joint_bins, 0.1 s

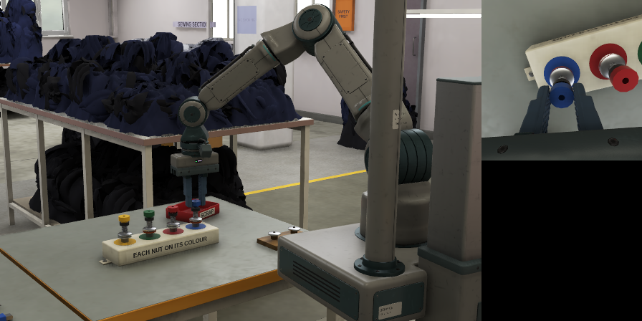R joints 3 45 45 100 -41 52 -120, 521 249 926, 1 -1 -100, 0 100 -1, 25. Torso joints 546. Base. Camera -987 896 1373, 87 -45 -21, -46 -89 0

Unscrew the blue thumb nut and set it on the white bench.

133 132 136 127 121 133 92 0 128 128 128 128
